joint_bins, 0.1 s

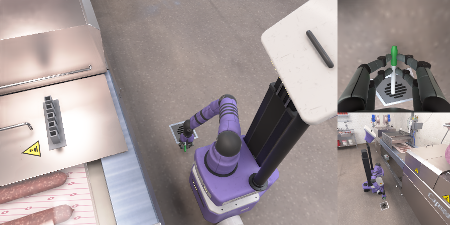R joints 124 107 34 84 -112 35 0, 43 -387 48, 0 0 -100, 95 -32 0, 9, tips 19 -11 146, 18 14 146, -18 10 146, -18 -11 146. Torso joints 166. Camera 578 511 1838, -23 -54 -81, -94 34 5

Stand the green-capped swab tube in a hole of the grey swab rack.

128 126 128 130 128 128 129 0 128 128 128 128 128 128 128 128 128 128 128 128 135
